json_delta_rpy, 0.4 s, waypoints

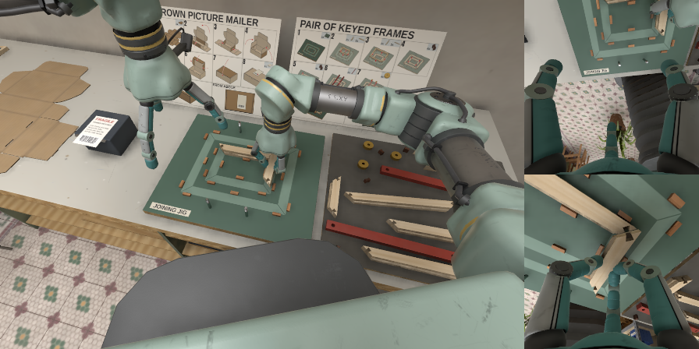R 483 -111 69, 0 0 -100, -40 -92 0, 11, tips 0 -22 146, 5 8 142, -5 8 142. L 444 87 279, 0 0 -100, 0 -100 0, 142, tips 0 82 147, 71 -41 147, -71 -41 147. Base. Head -10 55. Camera 98 -12 605, 56 -9 -83, -17 -99 0

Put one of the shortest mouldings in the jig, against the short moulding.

{"right": {"position": {"x": -2.1, "y": -1.7, "z": -3.7}, "rotation": {"roll": 4.2, "pitch": -1.9, "yaw": -0.1}, "grip": 0.13, "thumb": {"thumb_x": 0.0, "thumb_y": 29.9, "thumb_z": -17.0}, "index": {"index_x": -24.0, "index_y": -18.9, "index_z": -23.0}, "middle": {"middle_x": 24.0, "middle_y": -18.9, "middle_z": -23.0}}, "left": {"position": {"x": 0.1, "y": 0.2, "z": 0.0}, "rotation": {"roll": 0.0, "pitch": -0.1, "yaw": 0.0}}}
